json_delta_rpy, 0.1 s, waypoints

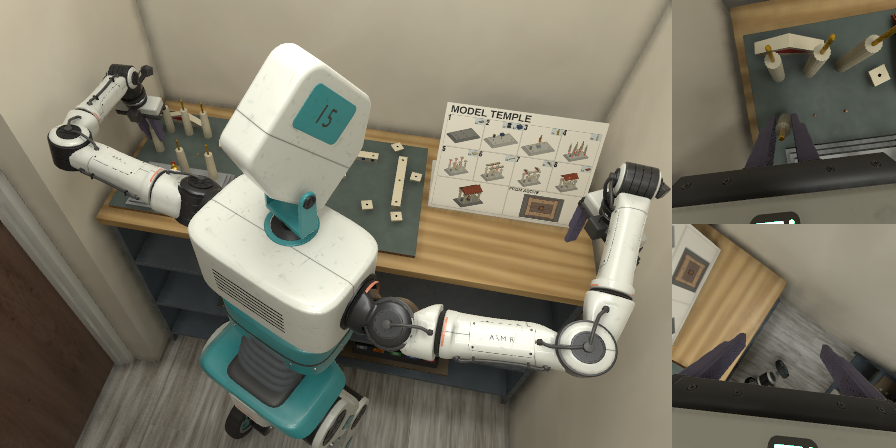R 442 -492 1119, 7 -6 -100, -64 -76 0, 128. L 292 716 931, 19 9 -98, 41 -91 0, 25. Base. Camera -369 -391 2030, 51 34 -79, 57 -82 2

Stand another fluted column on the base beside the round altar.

{"right": {"position": {"x": -0.2, "y": 0.7, "z": 0.1}}, "left": {"position": {"x": 0.2, "y": 0.3, "z": 1.1}, "rotation": {"roll": -0.4, "pitch": 0.1, "yaw": 0.0}, "grip": 0.10}, "base": {"forward": -0.1, "left": 0.0, "turn_left": 0.0}}
